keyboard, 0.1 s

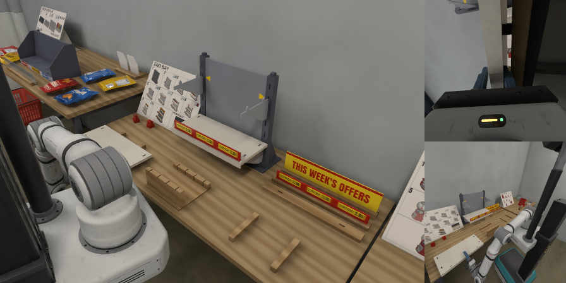R -493 777 1128, 66 -26 70, 18 97 19, 32. Base. Camera 810, 0 54 84, 100 0 0

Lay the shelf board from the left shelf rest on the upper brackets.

> x21
